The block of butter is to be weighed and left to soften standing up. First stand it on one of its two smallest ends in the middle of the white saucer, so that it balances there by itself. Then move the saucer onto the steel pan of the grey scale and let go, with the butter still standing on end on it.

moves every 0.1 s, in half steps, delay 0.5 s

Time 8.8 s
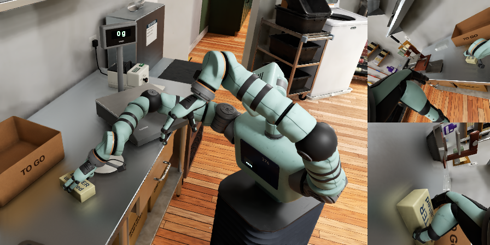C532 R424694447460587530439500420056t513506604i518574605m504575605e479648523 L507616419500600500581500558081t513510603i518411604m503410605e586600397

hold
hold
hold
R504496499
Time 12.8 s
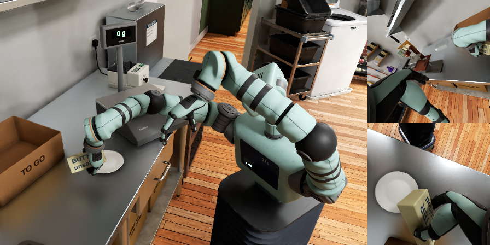C532 R431677461437553557539585465052t512508604i518572605m504573605e483640506 L506616419500600500581500558081t513510603i518411604m503411605e586600397

R510488512525476492500
R512490513525476492500
R511488513526476490500
R511488513526476490500t502511500i499492500e506488492
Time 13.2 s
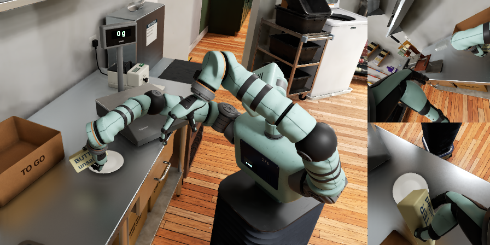C532 R432676464431547554549586487052t512509604i518572605m504573605e483640505 L506616419500600500581500558081t513510603i518411604m503410605e586600397

R511490513525476492500e510476497
R511488515525476492500e508476498
R511488515524476490500e510480497
R511490515524476490500e506484500
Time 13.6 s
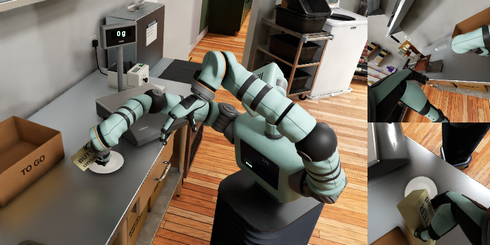C532 R433674466424543549555583513052t512509604i518572605m504573605e484639505 L506616419500600500581500558081t513510603i518411604m503410605e586600397

R511492515525476492500e507484502
R512492517525474492500e504486507
R514490517524474490500e507482508
R514492519524476490500e505486509
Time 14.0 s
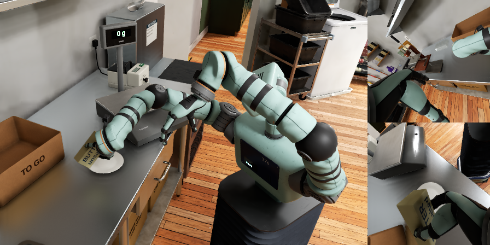C532 R434672469418539542555573540052t512509605i517573605m503573605e485634505 L507616419500600500581500558081t513510603i518411604m503410605e586600397

R512492517524474490500e503490510
R512492517524474490500e503490510
R512492517524476490500e502492514
R512490517522474491500
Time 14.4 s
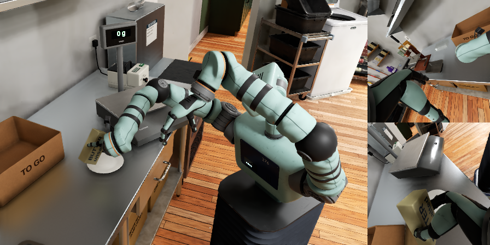C532 R436672473413538532550560563052t512509605i517573606m503573605e487629508 L506616419500600500581500558081t513510603i518411604m503410605e586600397

R512492517522474491500
R512490517525476492500e503492516
R510490518525476492500e503492518
R512492517524474490500e500500525
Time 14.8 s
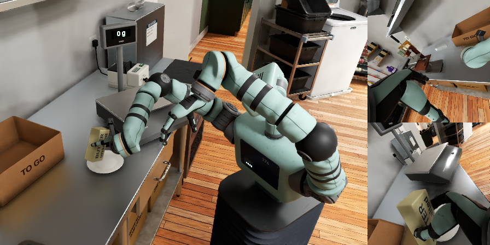C532 R438671477411540521537540584052t512508605i517573606m503573605e488624513 L506616419500600500581500558081t513510603i518411604m503410605e586600397

R512494517522476491500
R509494516521478493500
R509502514519480494500
R509512510515484495500
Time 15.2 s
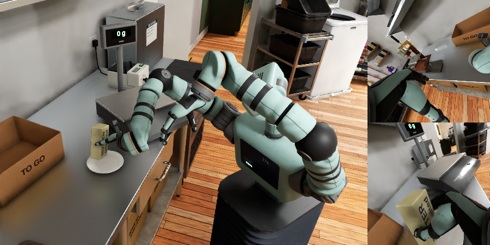C532 R440670480410543511524524594052t512508605i517573606m503573605e489623517 L506616419500600500581500558081t513510603i518411604m503410605e586600397

R506520506510490497500e494510502
R505526503506496498500t502512499e495508489
R504522501e493512490
R504514501e493512492
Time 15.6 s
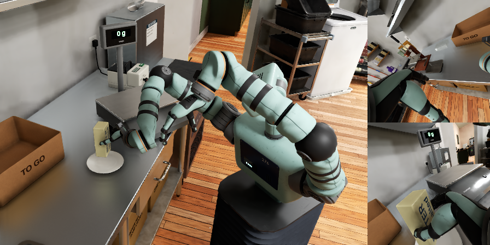C532 R441670483412548502506506600052t512508605i517572606m503573605e489623524 L506616419500600500581500558081t513510603i518411604m503410605e586600397

R504506501e496508493
Re497506497
hold
hold
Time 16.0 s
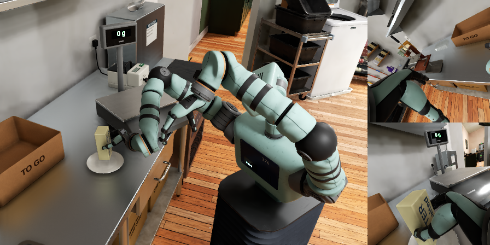C532 R442676484413550500500499600052t512508605i517572606m503573605e488624525 L506616419500600500581500558081t513510603i518411604m503410605e586600397

hold
R504498499
R503502497500498500500
R503508497
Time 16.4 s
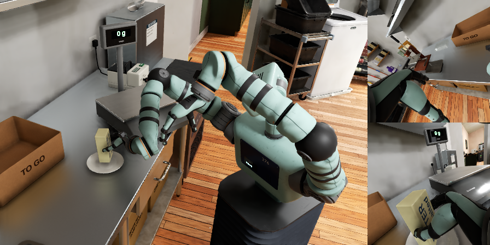C532 R442678485413550500500499600052t512508605i517572606m503573605e487626525 L506616419500600500581500558081t513510603i518411604m503410605e586600397

R504510499
R504510499
R504508499
R504502499
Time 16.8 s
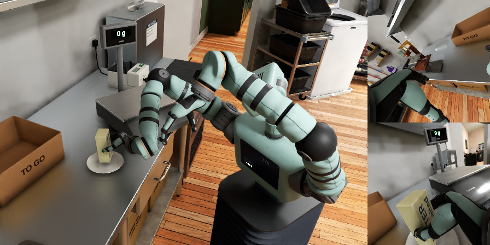C532 R442678484413550500500499600052t512508605i517572606m503573605e487626525 L506616419500600500581500558081t513510603i518411604m503410605e586600397

R504498499
hold
hold
R504496499t502509499i500494500m500497500
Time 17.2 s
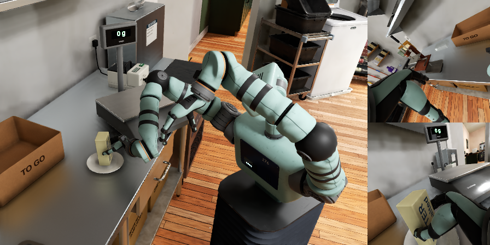C532 R442682484413550499499499600052t512508605i517572606m503573605e486627524 L506616419500600500581500558081t513510603i518411604m503410605e586600397

Rt501503500i500498500m500499500
Rt500499500i500501500m500501500
Rt500499500i500501500m500501500
Rt500499500i500502500m500502500
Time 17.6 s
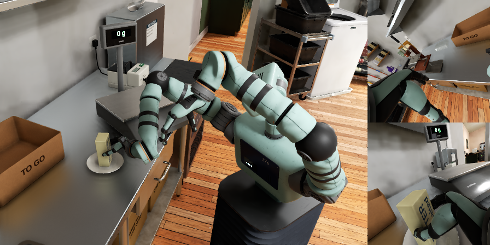C532 R442682484413550499499499600052t512508605i517572606m503573605e486628524 L506616419500600500581500558081t513510603i518411604m503410605e586600397

Rt500498500i500502500m500503500
Rt500494500i500506500m500506500
Rt501487499i500508500m500510500
Rt501485498i500510499m500512500
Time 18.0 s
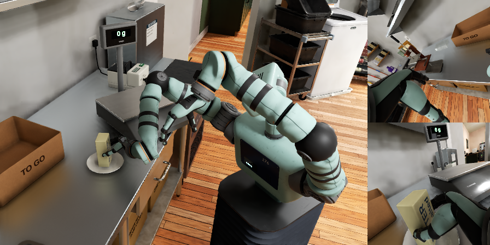C532 R442682484413550499499500600055t512506605i517574606m503574605e486628523 L506616419500600500581500558081t513510603i518411604m503410605e586600397

Rt500490499i500507499
Rt500495499i501506499
hold
hold
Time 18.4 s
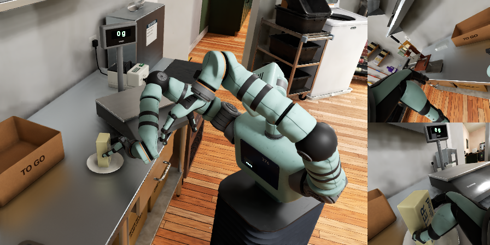C532 R442682484413550499499499600068t512500605i517580606m503581605e486628523 L507616419500600500581500558081t513510603i518411604m503410605e586600397

hold
hold
hold
hold
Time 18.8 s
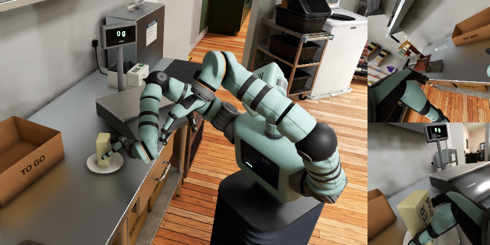C532 R442682484413550499499499600081t513490603i518589604m503589605e486628523 L507616419500600500581500558081t513510603i518411604m503410605e586600397

hold
R515494500
R530488501
R550482499
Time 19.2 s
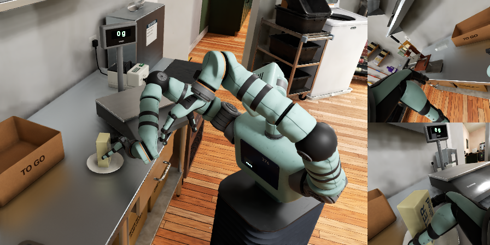C532 R442682484413550499499499600081t513489603i518589604m503589605e486628523 L507616419500600500581500558081t513510603i518411604m503410605e586600397

R566478498
R571476501
R568476502
R551482501
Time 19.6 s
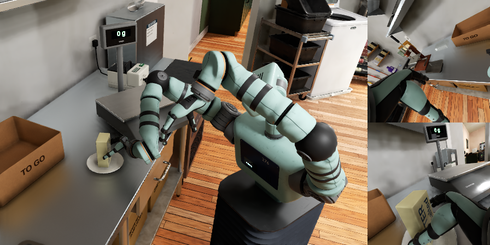C532 R444682484413550499499500600081t513489603i518589604m503589605e486627523 L506616419500600500581500558081t513510603i518411604m503410605e586600397

R534488500
R518492498
R506496500
hold
